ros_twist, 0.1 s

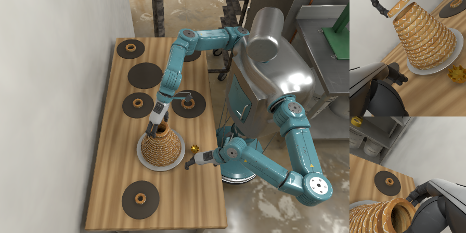R 588 107 1091, 1 1 -100, 79 61 1, 75, tips 15 1 125, 21 91 125, 4 92 126. L 449 276 973, 0 0 -100, -97 25 0, 96, tips 15 14 122, 21 -105 124, 4 -109 124. Base. Camera 679 612 1976, -16 -51 -84, -96 29 1

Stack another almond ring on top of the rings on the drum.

right_twist: {linear: {x: -0.002, y: 0.004, z: -0.016}, angular: {x: 0.00, y: 0.00, z: 0.00}}
right_gripper: {position: 0.061}
right_thumb: {thumb_x: 0.000, thumb_y: 0.000, thumb_z: 0.000}
right_index: {index_x: 0.000, index_y: 0.000, index_z: 0.000}
right_middle: {middle_x: 0.000, middle_y: 0.000, middle_z: 0.000}
left_twist: {linear: {x: 0.000, y: 0.000, z: 0.000}, angular: {x: 0.00, y: 0.00, z: 0.00}}
left_gripper: {position: 0.096}
left_thumb: {thumb_x: 0.000, thumb_y: 0.000, thumb_z: 0.000}
left_index: {index_x: 0.000, index_y: 0.000, index_z: 0.000}
left_middle: {middle_x: 0.000, middle_y: 0.000, middle_z: 0.000}
cmd_vel: {linear: {x: 0.000, y: 0.000}, angular: {z: 0.00}}
